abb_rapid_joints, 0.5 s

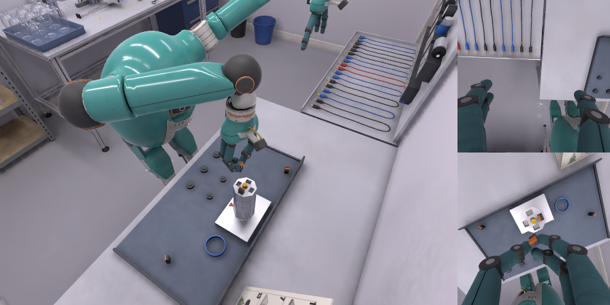R joints 149 67 -104 82 -60 97 -27, 539 -225 235, 1 -4 -100, -36 -93 4, 2, tips 0 -11 145, 12 13 147, -12 3 144. L joints 146 84 -88 81 -66 115 -58, 485 348 301, 0 0 -100, 0 -100 0, 126, tips 0 75 145, 12 -74 147, -12 -74 147. Torso joints 393. Base. Camera 748 -564 728, -38 54 -76, 83 55 -2
T_ROB_R: MoveAbsJ [149.0,67.1,-103.7,82.0,-60.0,97.0,-27.5], vmax, fine, tool0;
T_ROB_R: g_MoveTo 1.6;
T_ROB_R: Set_thumb [0.0,-11.0,144.5];
T_ROB_R: Set_index [11.5,13.0,146.7];
T_ROB_R: Set_middle [-11.5,2.5,144.3];
T_ROB_L: MoveAbsJ [145.7,84.0,-87.5,81.2,-65.8,115.2,-57.8], vmax, fine, tool0;
T_ROB_L: g_MoveTo 126.1;
T_ROB_L: Set_thumb [0.0,75.1,145.5];
T_ROB_L: Set_index [11.5,-74.1,146.5];
T_ROB_L: Set_middle [-11.5,-74.1,146.5];
Set_torso [393.3];
Set_base [0.0,0.0,0.0];

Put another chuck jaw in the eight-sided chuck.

T_ROB_R: MoveAbsJ [146.0,68.5,-105.3,85.4,-61.5,93.0,-19.2], vmax, fine, tool0;
T_ROB_R: g_MoveTo 0.0;
T_ROB_R: Set_thumb [0.0,-5.8,142.4];
T_ROB_R: Set_index [11.5,3.2,142.9];
T_ROB_R: Set_middle [-11.5,2.2,144.2];
Set_base [-0.1,-0.1,0.0];
